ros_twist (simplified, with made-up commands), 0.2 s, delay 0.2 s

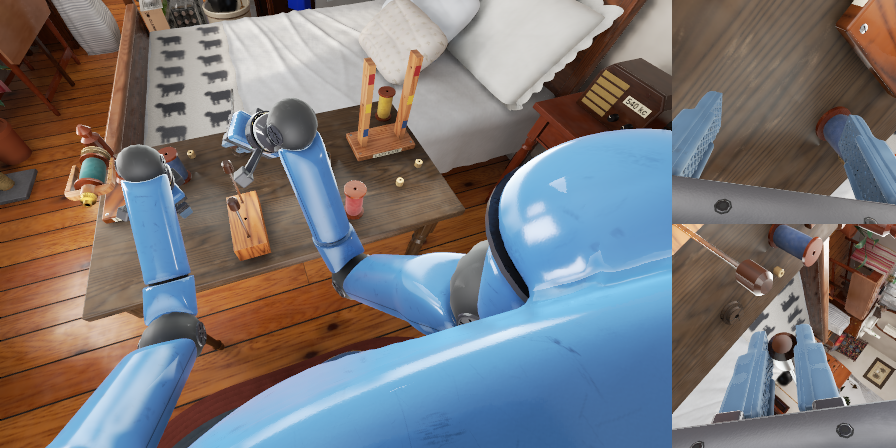R 602 -87 251, 74 33 -58, 21 71 67, 20. L 693 100 81, 44 7 -89, 85 30 44, 90. Base. Camera 91 -35 668, 47 -27 -84, -50 -86 0

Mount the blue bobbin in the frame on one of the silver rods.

right_twist: {linear: {x: -0.009, y: -0.019, z: -0.005}, angular: {x: 1.59, y: 0.47, z: -0.80}}
right_gripper: {position: 0.000}
left_twist: {linear: {x: 0.077, y: -0.019, z: 0.035}, angular: {x: 1.09, y: -0.30, z: -1.06}}
left_gripper: {position: 0.090}
cmd_vel: {linear: {x: 0.000, y: 0.000}, angular: {z: 0.00}}
